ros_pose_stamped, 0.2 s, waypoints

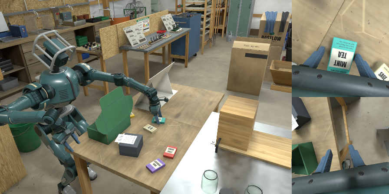R 520 -356 943, 22 26 -94, 5 -97 -25, 44. L 702 238 817, 24 6 -97, 31 -95 2, 80. Base. Camera 1346 -950 1696, -47 75 -46, 86 51 -4
right_pose: {position: {x: 0.5201, y: -0.3557, z: 0.9426}, orientation: {x: -0.985, y: -0.010, z: -0.112, w: 0.130}}
right_gripper: {position: 0.0439}
left_pose: {position: {x: 0.7020, y: 0.2375, z: 0.8168}, orientation: {x: -0.980, y: -0.158, z: -0.123, w: 0.012}}
left_gripper: {position: 0.0800}
base: {forward: 0.0000, left: 0.0000, turn_left: 0.000}

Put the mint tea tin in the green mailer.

right_pose: {position: {x: 0.5200, y: -0.3556, z: 0.9427}, orientation: {x: -0.985, y: -0.010, z: -0.112, w: 0.130}}
left_pose: {position: {x: 0.7005, y: 0.2387, z: 0.8185}, orientation: {x: -0.980, y: -0.158, z: -0.123, w: 0.012}}
base: {forward: -0.0001, left: 0.0001, turn_left: 0.000}
